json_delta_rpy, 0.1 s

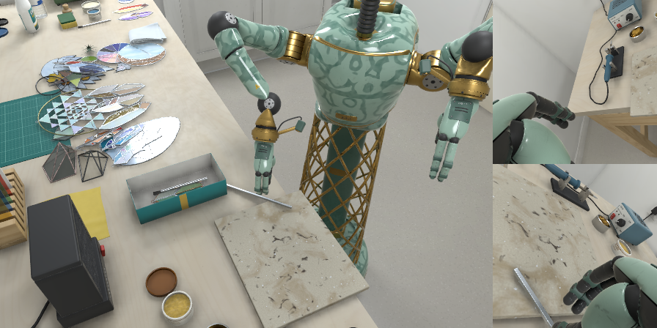R 413 -135 56, 1 6 -100, 100 6 2, 19, tips 13 24 104, 18 56 105, 4 56 105. L 416 203 266, 0 0 -100, -100 0 0, 81, tips 13 10 103, 18 -89 104, 3 -89 105. Camera 1049 79 791, -66 -27 -70, -36 93 -3

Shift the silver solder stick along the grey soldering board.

{"right": {"position": {"x": -0.9, "y": -6.4, "z": 0.1}, "rotation": {"roll": 0.5, "pitch": 0.3, "yaw": -2.7}, "grip": 0.26}, "left": {"position": {"x": 0.0, "y": -0.6, "z": 0.1}}}
